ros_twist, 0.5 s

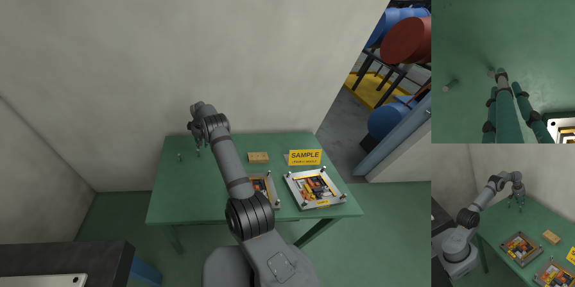R 746 218 939, 21 2 -98, 65 -75 13, 34. Base. Camera 20 166 1696, 70 -3 -72, -4 -100 0

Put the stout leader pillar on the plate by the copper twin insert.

twist: {linear: {x: 0.025, y: 0.051, z: -0.047}, angular: {x: 0.05, y: -0.03, z: 0.23}}
gripper: {position: 0.034}
cmd_vel: {linear: {x: 0.000, y: 0.000}, angular: {z: 0.000}}
